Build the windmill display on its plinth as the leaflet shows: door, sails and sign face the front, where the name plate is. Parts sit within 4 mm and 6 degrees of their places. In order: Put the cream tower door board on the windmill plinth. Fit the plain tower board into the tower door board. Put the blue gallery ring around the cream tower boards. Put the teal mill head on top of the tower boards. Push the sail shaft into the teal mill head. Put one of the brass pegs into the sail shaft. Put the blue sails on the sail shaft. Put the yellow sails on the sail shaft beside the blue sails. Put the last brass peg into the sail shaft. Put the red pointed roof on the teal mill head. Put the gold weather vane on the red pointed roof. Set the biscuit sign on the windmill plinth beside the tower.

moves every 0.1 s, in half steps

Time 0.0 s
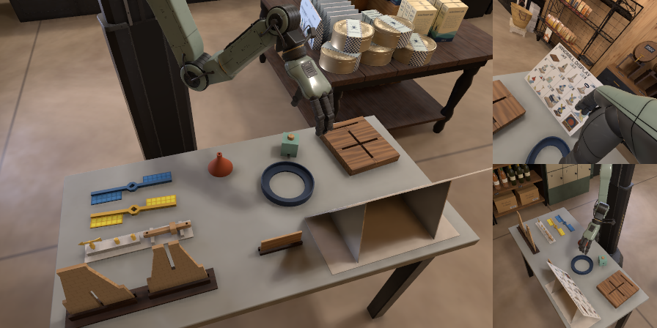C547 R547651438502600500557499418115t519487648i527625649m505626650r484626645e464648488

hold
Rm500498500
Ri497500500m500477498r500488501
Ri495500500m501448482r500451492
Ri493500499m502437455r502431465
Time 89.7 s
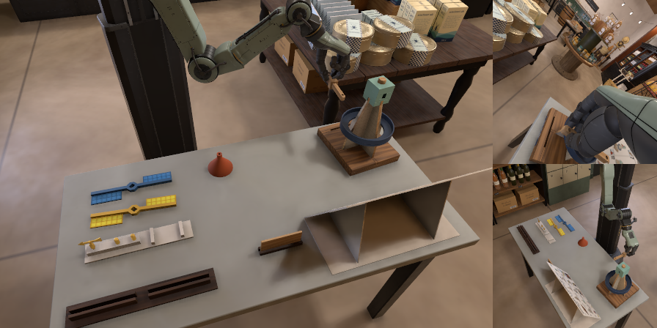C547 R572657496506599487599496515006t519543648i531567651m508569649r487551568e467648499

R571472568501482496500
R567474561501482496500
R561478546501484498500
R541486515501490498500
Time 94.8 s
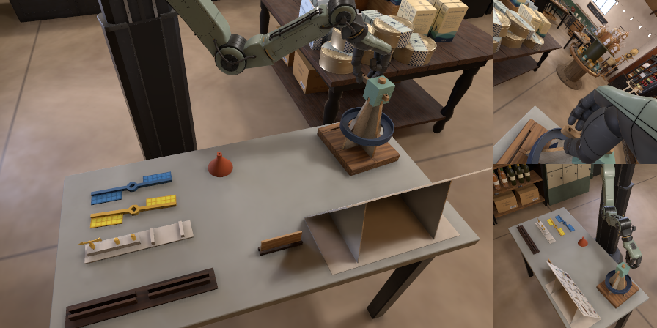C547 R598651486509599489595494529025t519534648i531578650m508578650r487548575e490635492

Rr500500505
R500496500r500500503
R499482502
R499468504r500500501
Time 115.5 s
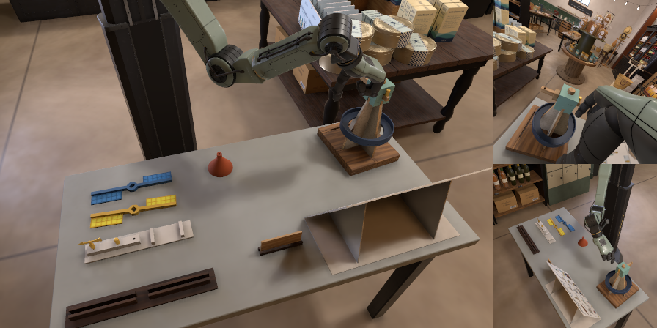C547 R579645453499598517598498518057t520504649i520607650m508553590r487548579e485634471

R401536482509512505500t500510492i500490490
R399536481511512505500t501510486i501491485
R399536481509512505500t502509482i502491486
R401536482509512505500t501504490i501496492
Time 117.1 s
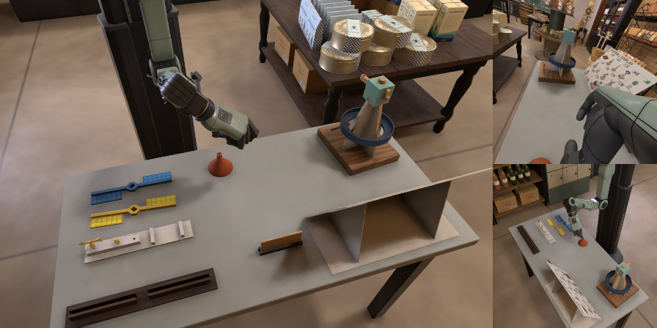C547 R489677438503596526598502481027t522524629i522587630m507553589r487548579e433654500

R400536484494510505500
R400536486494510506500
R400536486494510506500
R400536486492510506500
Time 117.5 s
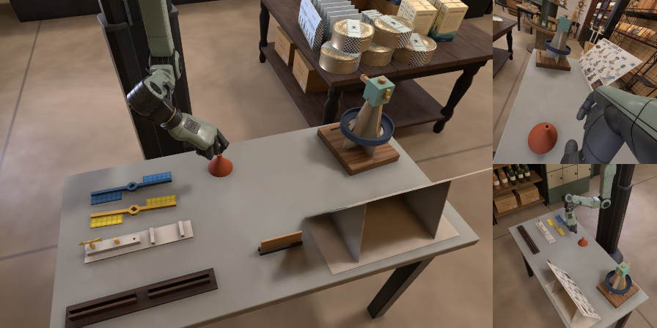C547 R467684434504598522596503472027t522524629i522588630m507553589r487548580e433654507

R400534484492510506500
R400534484492510506500
R400534484490510505500
R402536486490510505500
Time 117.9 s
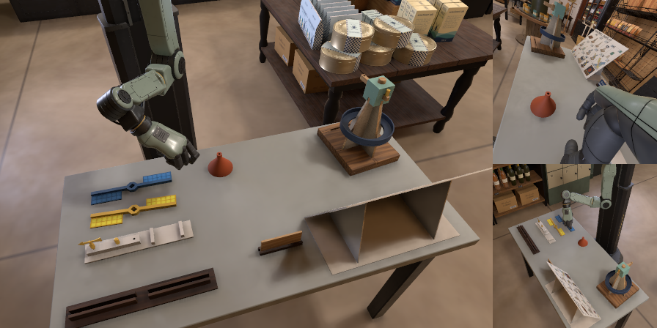C547 R448691431504599516594502465027t522524629i522588630m507553589r487548580e435654509

R400536486490510505500
R400534486491512508500
R400534486491512508500
R402536484489512507500
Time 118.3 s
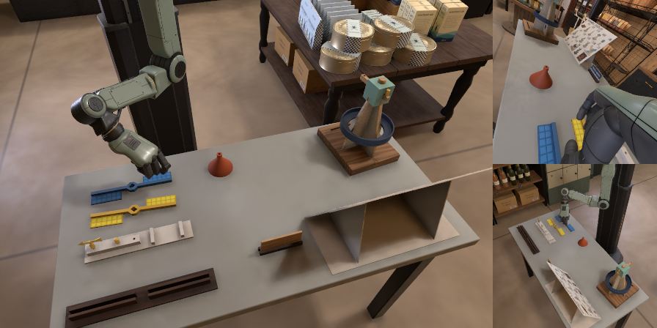C547 R423699427503600507590501456027t522524629i522588630m507553589r487548580e435654505

R408536486490512505500
R421534490492510506500
R446530492494508505500
R472528496
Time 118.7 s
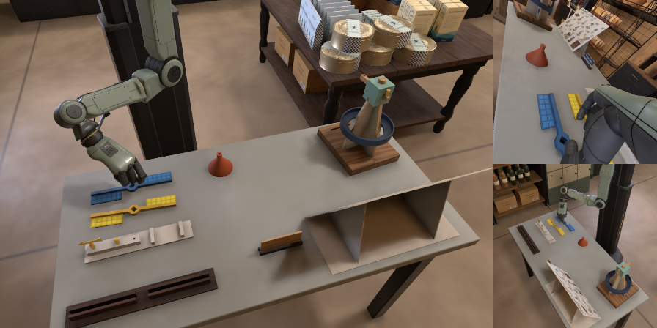C547 R407707424501600501586499449027t522524629i522588630m507553589r487548580e432654501

R488522498499502504500
R496516499
R500510500
R500506500
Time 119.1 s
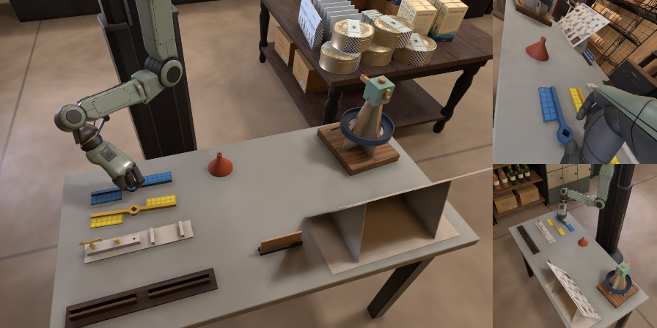C547 R405710424500600501586500448027t522524629i522588630m507553589r487548580e432654501

hold
hold
hold
R502520501
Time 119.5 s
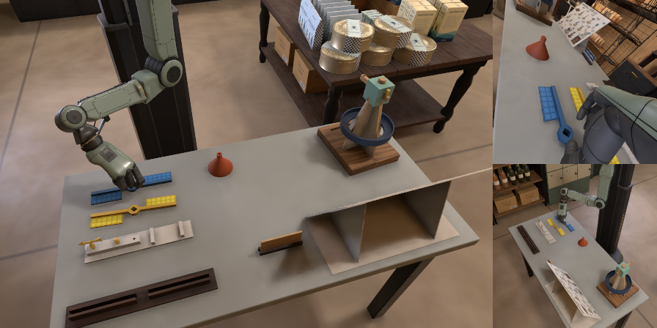C547 R405711424500600500586500448027t522524629i522588630m507553589r487548580e432654501

R502538501
R500540500
R498532499
R500518500
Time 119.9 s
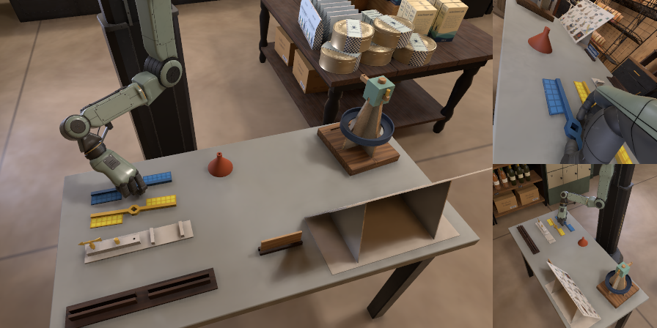C547 R405720424500600501586500448027t522524629i522588630m507553589r487548580e432654501

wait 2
R500500500
Rt500502500i500499500
Rt500505500i500495500
hold
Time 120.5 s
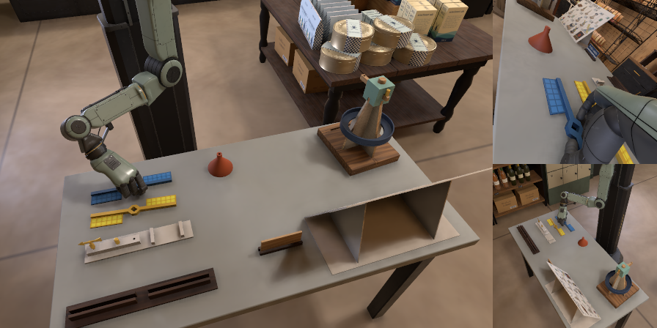C547 R406720424500600500586500448024t522526629i522586630m507553589r487548580e432654501

Rt500504500i500495500
Ri500495500
Rt500502500
Rt500502500i500495500
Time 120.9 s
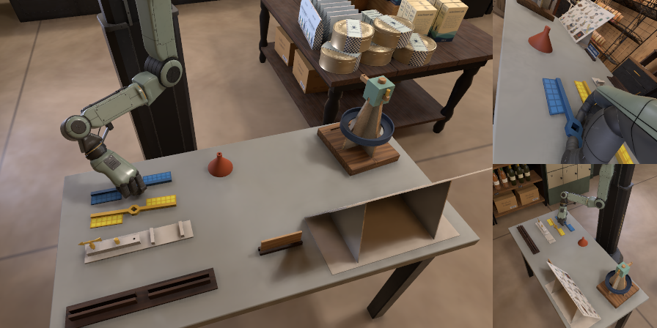C547 R406720424500600500586500448018t522530629i523581630m507553589r487548580e432654501

Rt500500499i500498499r500500499
Rt501506497i501493497m501500497r500500497
Rt501512495i502488494m501500496r500500496
R500498500t501514495i502487494m500500496r500500496
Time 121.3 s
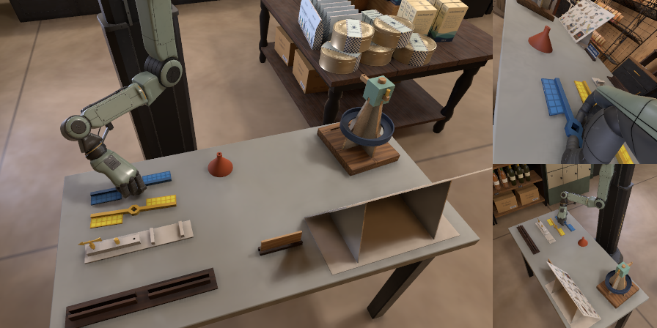C547 R406720424500600500586500448015t522532628i523579630m508553586r487548577e432654501

R500484500t501515495i502485494m500500496r500500497
R500468500m500500496r500500497
R500460500i503485494m500500496r500500497
R500462500m500500496r500501497
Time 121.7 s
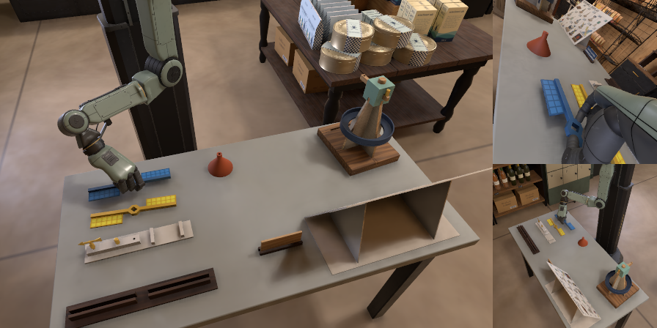C547 R405715424500600500586501448014t522533628i523579630m508553582r487548574e432654501

R500478500m500500496r500501497
hold
Rm500501497r500501497
hold
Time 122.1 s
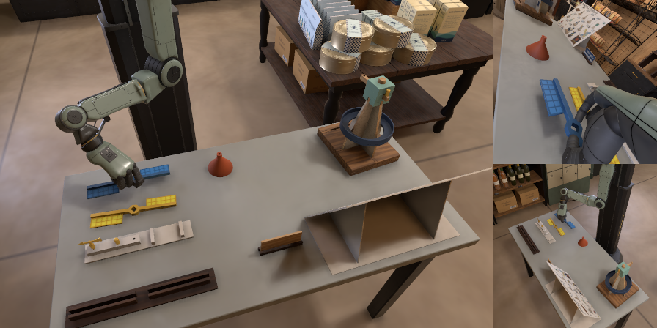C547 R405711424500600500586501448015t522533628i524579631m508554576r486550569e432654501

R504498499498500499500
R522486503496498501500r500502499
R547472504491494501500
R570460505489488503500
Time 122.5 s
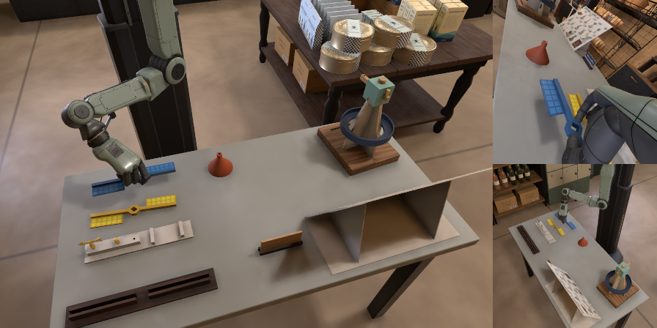C547 R413707424499600496587499451015t522533628i524579631m508554576r486552567e435654505

R587454504491484503500
R594454502491480503500
R595454498493478502500
R597456499493476502500
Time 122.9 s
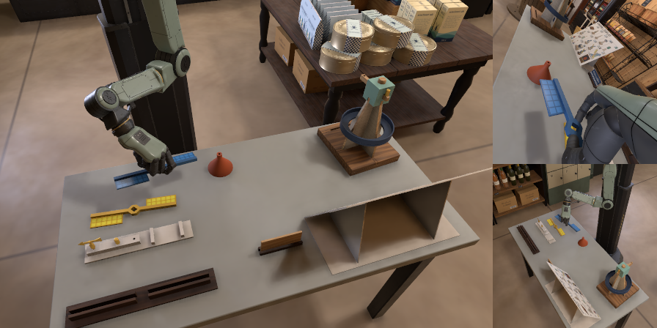C547 R433696424496599489594500465015t522533628i524579631m508554576r486552567e438653513

R599458499495474503500
R598462501495472503500
R596464502495472503500
R595464504496472501500
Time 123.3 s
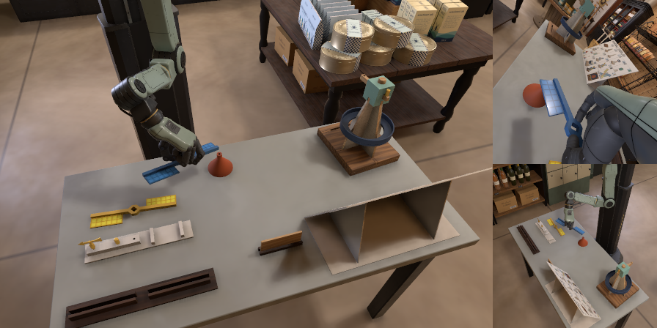C547 R455688425494599485599504486015t522533628i524579631m508554576r486552567e434653516

R596464509496474501500
R596468513493474502500
R595468517491474503500
R593470523489476501500
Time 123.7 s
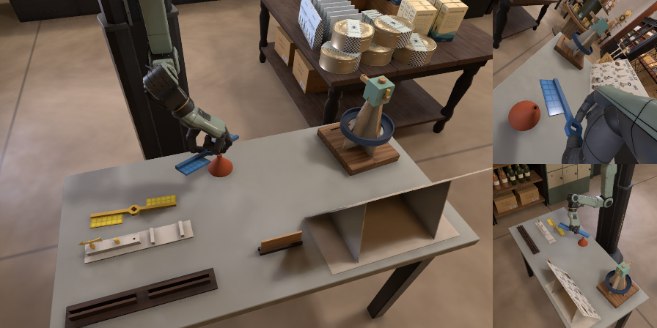C547 R476680428494597478600508505015t522533628i524579631m508554576r486552567e431653512

R590472528487478500500
R588474533485480500500
R585474537484484499500
R580476539484486499500
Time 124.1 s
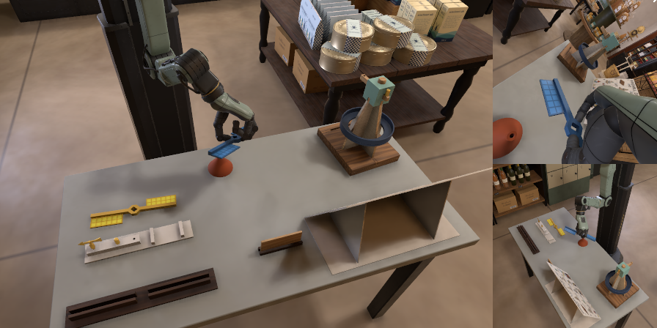C547 R493675434496594467598510516015t522533628i524579631m508554576r486552567e428653511

R573480541482486497500
R571482543482488497500
R568484544480490496500
R566484543479492494500t502513495
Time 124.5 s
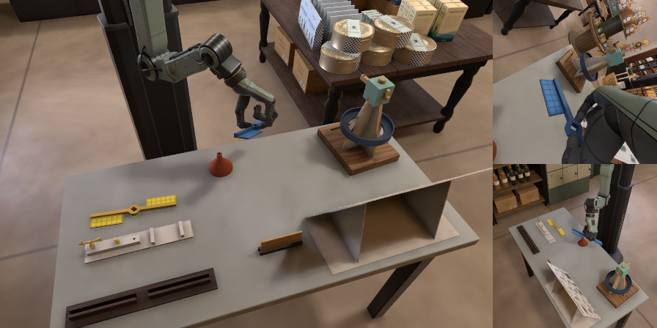C547 R511670444500588452596513523015t522533628i524579631m508554576r486552567e424653510

R564484545481492492500
R561484546481494492500
R561486546479494494500
R561488546479494494500
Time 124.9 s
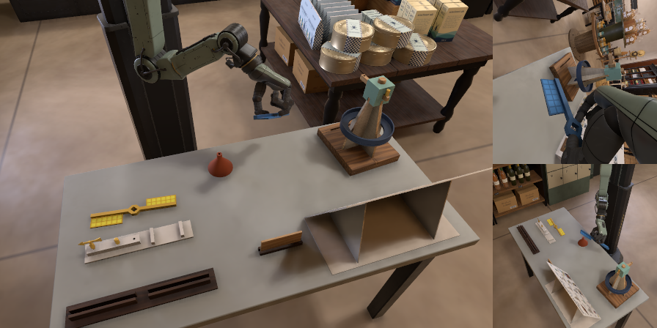C547 R524667454506579439596512526015t523533628i524579631m508554576r486552567e422653507

R563488547478496491500
R562488549478496489500
R566488552476494488500
R571486555474494488500
